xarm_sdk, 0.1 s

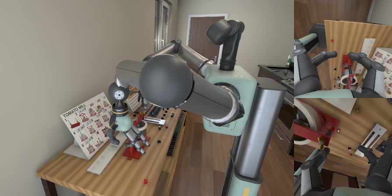R 504 -149 212, 0 0 -100, 50 -86 0, 75, tips 0 -45 145, 23 102 129, 0 48 146, -23 102 129. L 429 316 254, 0 -1 -100, 100 0 0, 27, tips 0 23 129, 23 -100 131, 0 -21 131, -23 -102 129. Base. Camera 156 804 676, 30 -88 -36, -94 -33 1
right.set_servo_cartesian([504.1, -149.1, 212.4, 179.9, 0.1, 30.1])
right.set_gripper_position(502)
right.move_thumb(0.0, -44.5, 145.0)
right.move_index(23.0, 102.3, 129.0)
right.move_middle(0.0, 47.7, 146.5)
right.move_ring(-23.0, 102.4, 129.4)
left.set_servo_cartesian([429.1, 315.9, 254.3, -179.9, 0.6, 89.8])
left.set_gripper_position(181)
left.move_thumb(0.0, 23.3, 129.1)
left.move_index(23.0, -100.1, 131.4)
left.move_middle(0.0, -21.3, 130.8)
left.move_ring(-23.0, -102.3, 129.2)
base.move(0.0, 0.0, 0.0)

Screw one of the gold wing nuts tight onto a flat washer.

right.set_servo_cartesian([501.5, -131.0, 211.8, 179.9, 0.2, 30.3])
right.set_gripper_position(522)
right.move_thumb(0.0, -46.9, 144.9)
right.move_index(23.0, 102.0, 129.6)
right.move_middle(0.0, 48.1, 146.4)
right.move_ring(-23.0, 103.1, 128.8)
left.set_servo_cartesian([429.4, 316.3, 254.1, -179.8, 0.7, 89.8])
left.set_gripper_position(182)
left.move_thumb(0.0, 23.1, 129.4)
left.move_index(23.0, -103.5, 128.2)
left.move_middle(0.0, -21.2, 130.8)
left.move_ring(-23.0, -102.4, 129.1)
base.move(-0.1, -0.1, 0.0)
